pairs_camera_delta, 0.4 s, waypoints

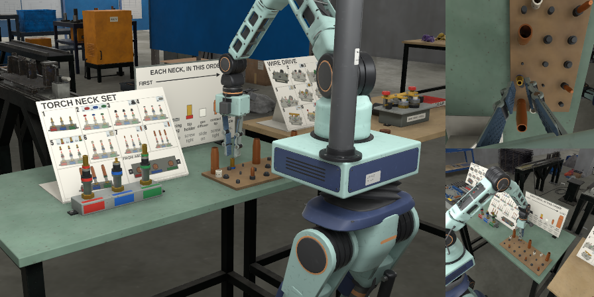R 31 4 1844, 0 96 28, 81 16 -56, 23. Base. Camera 586, 0 -96 -28

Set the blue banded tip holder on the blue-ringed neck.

position x=+0 y=+28 z=+8 rotation rx=+0.1 ry=+0.0 rz=+0.0 | base forward=+0 left=+0 turn_left=+0.0
